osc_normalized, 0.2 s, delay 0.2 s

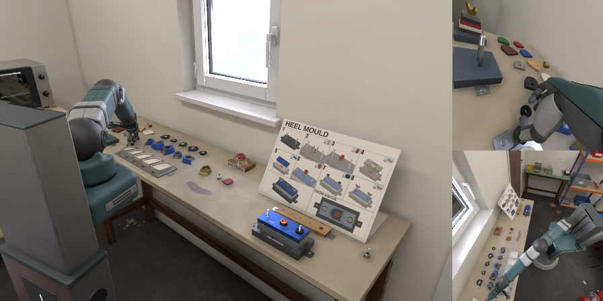R 677 454 -1, -7 20 -98, 95 33 0, 20, tips 18 22 106, 17 72 108, 6 43 74. Base. Camera -452 -688 682, 80 42 -43, 46 -89 -2

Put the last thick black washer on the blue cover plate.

[0.000, 0.000, 0.000, 0.000, 0.000, 0.000, 0.73, -0.004, 0.006, 0.002, -0.005, -0.006, 0.000, 0.000, 0.000, 0.000, 0.000, 0.000, 0.000]
